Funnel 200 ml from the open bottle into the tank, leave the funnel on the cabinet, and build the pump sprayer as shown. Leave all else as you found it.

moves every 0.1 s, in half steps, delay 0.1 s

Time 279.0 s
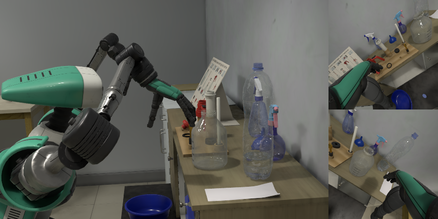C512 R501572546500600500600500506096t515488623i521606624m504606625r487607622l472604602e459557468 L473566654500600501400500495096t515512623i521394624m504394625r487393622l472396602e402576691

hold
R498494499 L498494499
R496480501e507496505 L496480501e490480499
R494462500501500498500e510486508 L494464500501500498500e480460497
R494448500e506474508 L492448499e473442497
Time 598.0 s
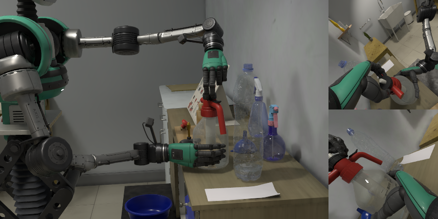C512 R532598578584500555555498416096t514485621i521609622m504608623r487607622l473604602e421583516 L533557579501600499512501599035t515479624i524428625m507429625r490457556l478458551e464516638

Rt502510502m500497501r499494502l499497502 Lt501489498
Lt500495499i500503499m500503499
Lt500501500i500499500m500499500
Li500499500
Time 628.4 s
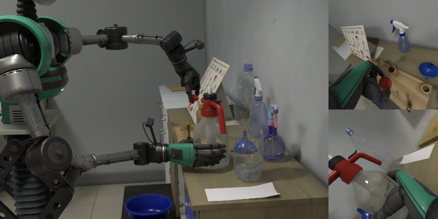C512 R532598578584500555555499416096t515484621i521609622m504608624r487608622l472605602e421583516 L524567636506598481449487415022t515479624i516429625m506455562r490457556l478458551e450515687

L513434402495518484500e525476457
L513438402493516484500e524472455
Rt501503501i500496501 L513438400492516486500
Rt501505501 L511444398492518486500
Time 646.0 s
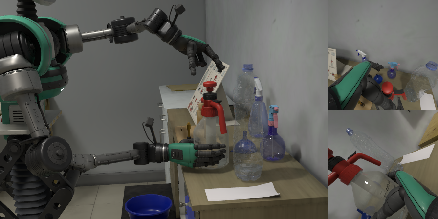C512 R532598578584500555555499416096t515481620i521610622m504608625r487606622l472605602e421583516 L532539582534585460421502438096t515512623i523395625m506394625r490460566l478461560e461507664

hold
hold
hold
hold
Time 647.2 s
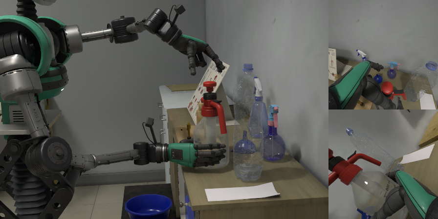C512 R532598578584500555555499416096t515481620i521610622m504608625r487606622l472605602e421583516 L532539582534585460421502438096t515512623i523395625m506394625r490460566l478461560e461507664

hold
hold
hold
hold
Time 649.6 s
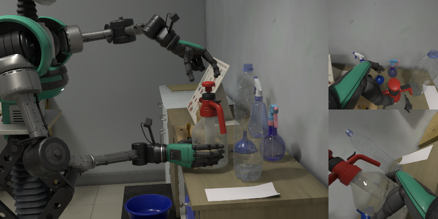C512 R529598576584500555555499416096t515480620i521609623m504608625r487607622l472605602e419583514 L529545588528588461412506453077t515498625i523406626m506405625r490460566l478461560e458508672

R429480458500500502500t500505502i500494502m500496501r500497500l500498501e450490438 L479542539516536499500t500488500i500511500m500512500
R445450470498500506500t500513505i500488503m500489501r500491501l500493504e462486443 L481540537516536499500t500486500i500513500m500512500
R470418487494502510500t500515505i500484503m500487501r500488501l500492505e481488461 L483542537516536499500t500489500i500512500m500512500
R494396502492502510500t500512503i500492501m500489500r500488500e503492482 L487542538514536498500t500490500i500512500m500512500
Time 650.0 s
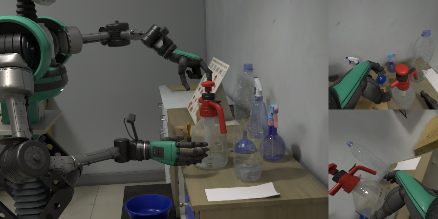C512 R517591569584504555555500416096t515487622i521601625m504603625r487602622l472602603e410582503 L524554596519592465403511478050t515484625i523419625m506419626r490460566l478461560e452512683

R508394508492502512500t500507501i500495500r500496500l500495502e520494497 L487542534514536498500t500499500i500502500m500502500
R512410510494502510500i500496500m500495500r500496500l500496502e528496505 L489540530516536499500t501485497i500508499m500507498r500500498l501499498
R508432508496500506500t500502500 L489538528516536497500t500499500i500503500m501504500r500500501l501500500
R504464504498500504500i500499500m500499500 L491538526514534496500t500492498i500506499m500506498r500500499l501500499
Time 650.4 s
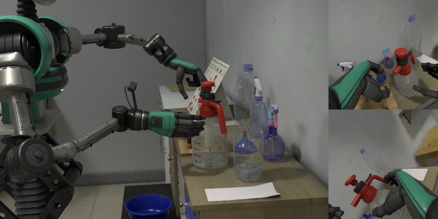C512 R518574570584512553553500415083t515497624i521594625m504594625r487595622l473596607e413580501 L521562602512595471401513502037t515477624i523426625m506426625r490460566l478461559e447514691

Rt500508501i500497500m500498500 L491536524514534498500t501481494i499512498m500512497r500499498l500500498
Rt500503500i501500500m500499500 L493532522516536499500t500499500i500501500m500501500r500500501l500500501
Rt500505500i500498500m500498500 L495530522514536498500t501492498i500504499m500504499r500500499l500500499e492496510
Rt500500499i500501500m500501500 L497528520514536498500t499514504i501494502m500494503r500500502l500500502e496492504
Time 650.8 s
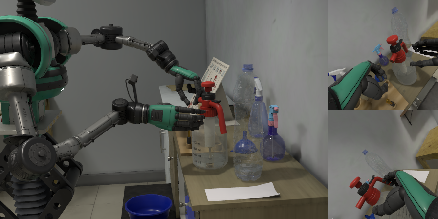C512 R518569570584515553553500415075t515502625i521591625m504592625r487593622l473595607e415580502 L519570608506598480406512532014t516464622i523435624m506435624r490460565l479461559e444515694

Rm500501500 L497526520514536498500
L497522518514536498500
Ri500501500 L495526520514536498500i500499500m500499500
L495524518514538498500
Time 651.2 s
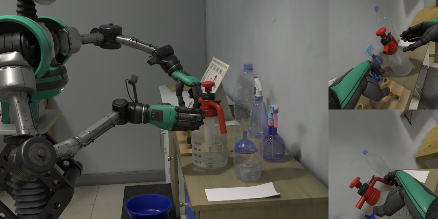C512 R518569570584514553553500415075t515502624i521592625m504592625r487593622l473595607e414580502 L518576613502599489417508556029t515475625i524431626m506431626r490460566l479461560e443514695

R500498500 L497522520514536500500
L497518518512534500500
L498514514510530500500
L498508508506518500500
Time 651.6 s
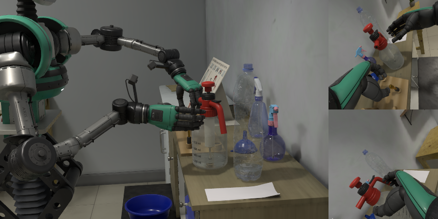C512 R518569570584514553553500415076t515502624i521592625m504593625r487593622l473595607e414580502 L517580617500600498434501575030t515475625i524431625m506431625r490459566l479461560e443516695

hold
hold
hold
R520504511502496498500 L500518502
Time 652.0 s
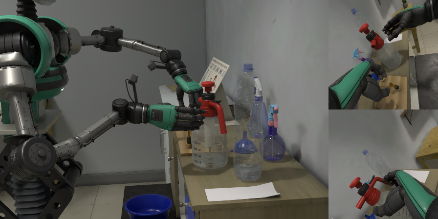C512 R518569570584514553553500415076t515502624i521592625m504593625r487593622l473595607e414580502 L517581618500600500438500579030t515475625i524431625m506431625r490459566l479461560e444517694

R537508521502492498500 L502534502500500498500
R547508528500492500500 L502542502
R545508530 L504534502e504508496
R541506527 L500532500
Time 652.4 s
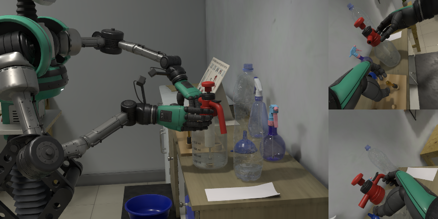C512 R526571575581513557557500418076t515502624i521592625m504593625r487593622l473595607e419580505 L517587618500600500438500579030t515475625i524431625m506431625r490459566l479461560e444519694

R535506525t500505500i500497500m500497500r500498500l500498501 L500530500
R522500515t500511500i500492500m500491500r500492500l500492502 L498530500
Rt500514500i500488500m500488500r500488500l500489502 L500532500
Rt499506500i500488500m500488500r500488500l500489501 L500532500
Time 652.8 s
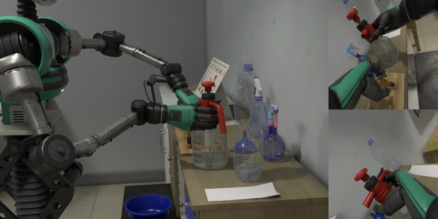C512 R532571579581514557557500418064t516508624i521587625m504587625r487588622l473590609e424581511 L517594618500600500438500579030t515475625i524431625m506431625r490459566l479461560e445521693

R498500500t499499500i500495500m500495500r500495500l500501500 L500528500
Rt499500500i500501500m500501500r500500499l499501501 L500516500
Rt501517499i500494500m500499500r500498499l499498500
Rt502533494i500485498m500494499r500496499l500498501
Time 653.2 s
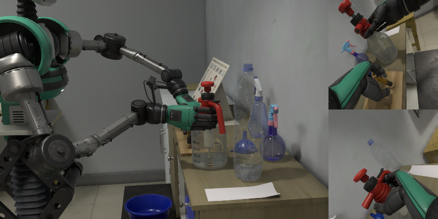C512 R532571579581514557557499418056t515509624i521580625m504580625r487582622l473588609e424581511 L518599618500600500438500579030t515475625i524431625m506431625r490459566l479461560e445524692

Rt504543489i500479496m500489498r500494500
Rt503537490i500483496m500492498l500497501 L500500500
R500500498502500500500t502533492m500490498r500495500l499498500
Rt501527494i499486497m500491498l499499500
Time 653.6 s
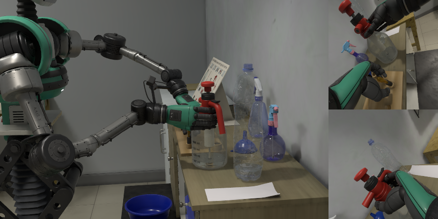C512 R532571579581514557557499418050t516514624i521578625m504579625r487582622l473588609e424581511 L518599618501600500438500579030t515475625i524431625m506431625r490459566l479461560e445524692

Rt501521496i499489498m500493499r500497500l499499500
Rt500514498i500493499m500495499r500498500 Lt500496500i500503500m500503500
Rt500511499i500495500m500497500 Lt500493500i500505500m500505500
Rt500509499i500496500 Li500505500
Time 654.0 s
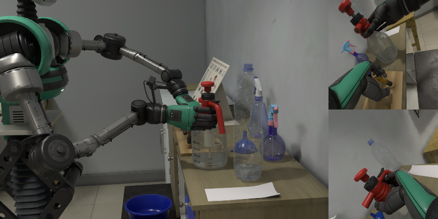C512 R532571579581513557557499418051t515513624i521578625m504579625r487582622l473588609e424581510 L518599618501600500438500579027t515474625i524432625m506432625r490459566l479461560e445524692

Rt500511499 Lt500494500i500505500m500505500
Rt500516498i500493499m500496499l499498501 Lt500495500i500505500m500505500
Rt501519497i500491499m500495499 Lt500495500i500505500m500505500
Rt501520497r500497500 Lt500495500i500506500m500505500
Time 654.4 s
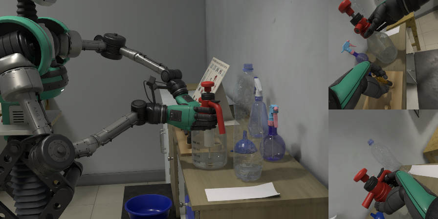C512 R532571579581513557557500418051t515512624i521578625m504579625r488582622l473588609e424581511 L518599618501600500438500579015t515467625i524438626m506438625r490459566l479461560e445524692

Rl499499500 Lt500495500i500506500m500505500
Lt500495500i500506500m500505500
Lt500494500i500506500m500505500
Lt500499500i500501500m500505500
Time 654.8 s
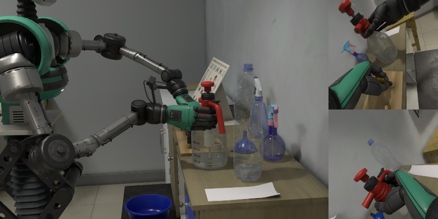C512 R532571579581513557557500418051t515513624i521578625m504579625r488582622l473588609e424581511 L518599618501600500438500579002t515462625i524444626m506445625r490459566l479461560e445524692

Lt501494498i499504498m500501499
Lt501489496i498506497m500503498r500500498l500500498
Lt502485494i498508497m500504497r500500497l501500497
Lt502489496i498506498m500503498
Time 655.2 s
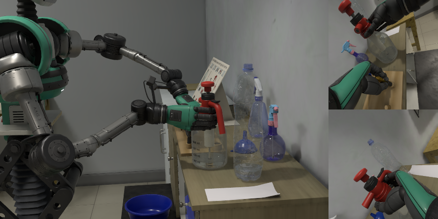C512 R532571579581513557557500418051t515513624i521578625m504579625r488582622l473588609e424581511 L518599618501600500438500579000t514459624i524446626m506447625r490459565l479461559e445524692

Lt502490496i498507497m500503498r500500497l501499497
Li498507498r500500497
Rt501519498l499498501 Ll500500498
Lr500500497l500500498
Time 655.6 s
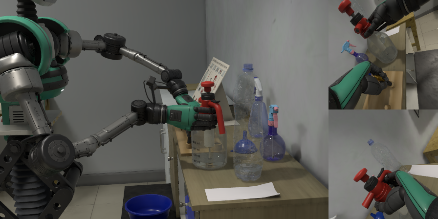C512 R532571579581513557557500418051t515513624i521578625m504579625r488582622l473588609e424581511 L518599618500600500438500579000t514457623i524446626m506448624r490460561l479460555e445524692

L500496500
L500478500r500499497l500499498
L500458500498498500500
Rt501518497l499499500 L500448500494494504500r500499498l500499498e494478510
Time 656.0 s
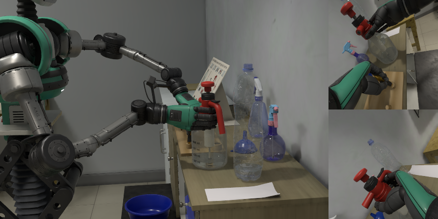C512 R532571579581514557557500418051t515513625i521578625m504579625r488582622l473588610e424581510 L518596618501600500438501579000t514457623i524446626m506448624r490459558l479460553e445523692

L500448498488490506500e492482512
L504460498480486509500r499499498e488496514
L504474498472482511500e483508515
L504484498470478513500t502490497r499499499l500499499
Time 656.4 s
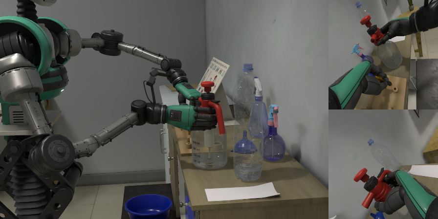C512 R532571579581513557557500418051t515513624i521578625m504579625r488582622l473588609e424581510 L518588617498600491433505574000t514457623i524446626m506448624r490458557l478459552e443520695

L504486498470478513500t502491497r500499499
L502484498470478511500
L502484498470478511500
L502484498470478513500
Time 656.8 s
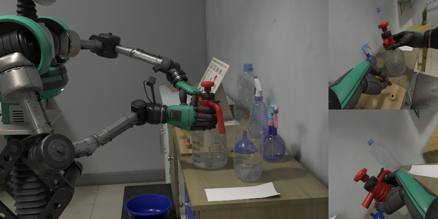C512 R532571579581513557557500418051t515513624i521578625m504579625r488582622l473588609e424581511 L518584616493594466420515559000t514457624i524446626m506448624r490457556l478458551e439523698

L502486498470478513500
L502486498470478511500
L502486496468478511500
L502486496468478511500
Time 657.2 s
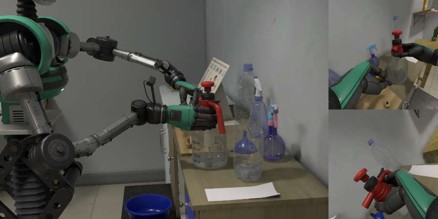C512 R532571579581513557557500418051t515513624i521578625m504579625r488582622l473588609e424581511 L519580615493583445411519541000t514457624i524446626m506448624r490457556l478458551e436526700

L502486496470478513500
L500486498470478513500
L500486496470478513500
L500488496470478511500
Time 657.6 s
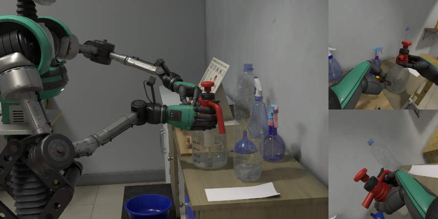C512 R532571579581513557557500418051t515513624i521578625m504579625r488582622l473588609e424581511 L519577613497568427404519522000t514457624i524446626m506448624r490457556l478458551e432530702

L500486496470478511500
L500488496470478511500
L500488494470478511500
L498488494470478513500
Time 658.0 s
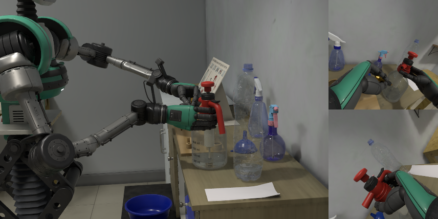C512 R532571579581513557557500418051t515513624i521578625m504579625r488582622l473588609e424581511 L520573612505551414401514503000t514457624i524446626m506448624r490457556l478458551e429533703

L498488494470478513500
L500488494470478511500
L500488494470478511500
Rl499498501 L498486492468478513500e488528498
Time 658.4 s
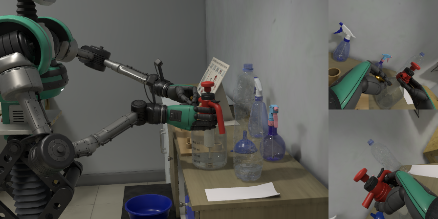C512 R532571579581513557557500418051t515513624i521578625m504579625r488582622l473588609e424581511 L520570610516532406401505485000t514457624i524446626m506448624r490457556l478458551e426536704

L498488492470478513500e488530496
L498490492470478511500e492526494
L498486492470480511500e494520494
Rl499500500 L498488492472482511500
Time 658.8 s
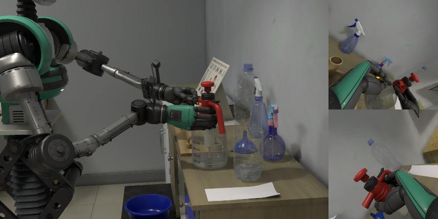C512 R532571579581514557557500418051t515513624i521578625m504579625r488582622l473588610e424581511 L520567609529512405405492470000t514457624i524446626m506448624r490457556l478458551e424541703

L498490492476484509500
L500494496486488506500
hold
hold
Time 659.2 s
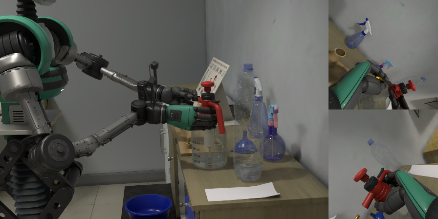C512 R532571579581514557557500418051t515513624i521578625m504579625r488582622l473589609e424581511 L521565608538500408409482462000t514457624i524446626m506448624r490457556l478458551e424545702

hold
hold
L498500490t503485494i498509496m500504498
L499500482t504483493i498510496m499505498
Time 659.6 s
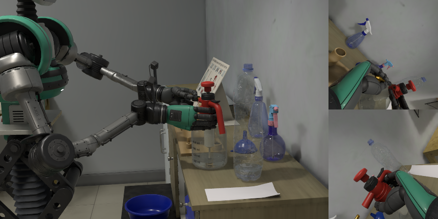C512 R532571579581514557557500418051t515513624i521578625m504579625r488582622l473589609e424581511 L521565608538500408409482462000t514457624i524446626m506448624r490457556l478458551e424545702

L499498478
L499498482500498500500t502488494m499506497
L498500488t502489495
L498500494
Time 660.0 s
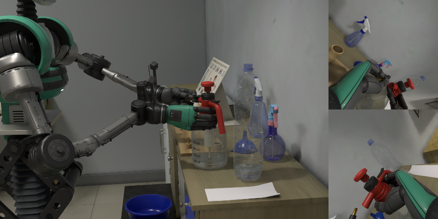C512 R532571579581514557557500418051t515513624i521578625m504579625r488582622l473589609e424581511 L521565604539500408409482462000t515451622i524450625m505449624r490457556l478458551e426545700

hold
Lt501496499i498503499m501503499
hold
Li498504498
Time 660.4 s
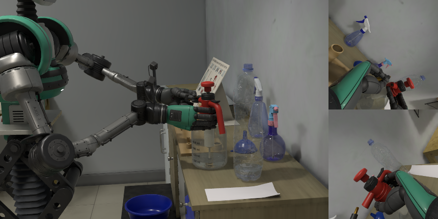C512 R532571579581514557557500418051t515513624i521578625m504579625r488582622l473589609e424581511 L520565603539500408409482462000t515451622i524449625m506448624r490457556l478458551e426546700

Lt501494498
hold
Lt502493497i498506498m500505498
Lt501495498
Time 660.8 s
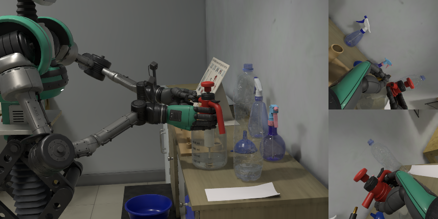C512 R532571579581514557557500418051t515513624i521578625m504579625r488582622l473589609e424581511 L520565603539500408409482462000t515451622i524448625m506447625r490457556l478458551e426546700

L500498500502504500500m500505498
L500498502506512502500
L498498502508518502500t501494498
L498496502508520502500t501493497m500505497
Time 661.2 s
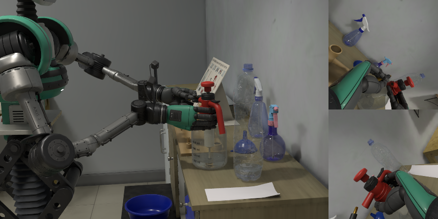C512 R532571579581513557557500418051t515513624i521578625m504579625r488582622l473589609e424581511 L520565604534503406408482466000t515451622i524448625m506448625r490457556l478458551e426544701

L498498502508520502500t501494498
L498498502508520502500t501493497
L498498500508520502500t501494498
L498496500508518504500
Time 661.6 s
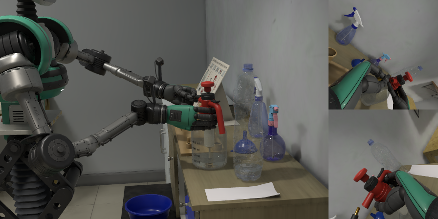C512 R532571579581514557557500418051t515513624i521578625m504579625r488582622l473589609e424581511 L519565604522508403404482477000t515451622i524448625m506448625r490457556l478458551e427540702

L498496502508518504500
L498498502508520502500
L498500502508520502500e506492498
L498498500508520502500
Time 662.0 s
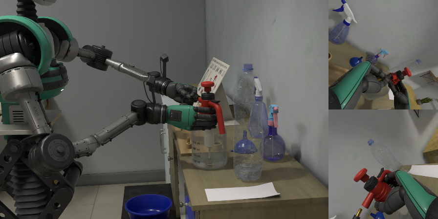C512 R532571579581513557557500418051t515513624i521578625m504579625r488582622l473589609e424581511 L518565604508514401402481489000t515451623i524448625m506448625r490457556l478458551e428536703

Ri499492499m501496500r499497499l499498501 L500498500506514502500
hold
hold
Rl499499500
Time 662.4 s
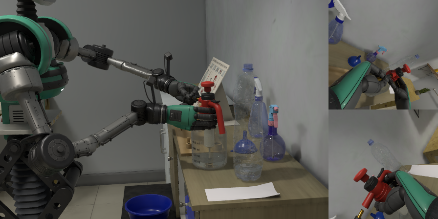C512 R532571579581514557557500418051t515513624i521578625m505579626r487582621l473588610e424580511 L518565604498518402402479498000t515451623i524448625m506448625r490457556l478458551e430535702

hold
hold
L504498496502502500500
L506498492504504502500
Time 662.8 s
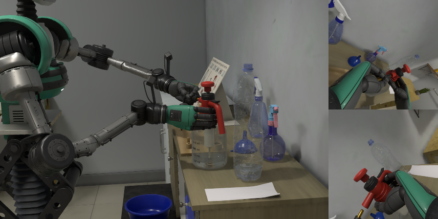C512 R532571579581514557557499418051t515513624i521578625m505579626r487582621l473587610e424580510 L518565604498518402402479498000t515451623i524448625m506448625r490457556l478458551e430535702

L506500490
L504502490
L504500490
L504498490
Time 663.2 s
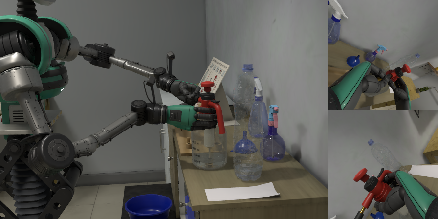C512 R532571579581514557557499418051t515513624i521578625m505579626r487582621l473587610e424580510 L519565602496519402402479499000t515451623i524448625m506448625r490457556l478458551e432534701

hold
L500500494t502491496i498507497m499506497
Rt500517498m500496499l498501500 Lt502489495i498509497m499507497
Lt502486493i498510496m499508496
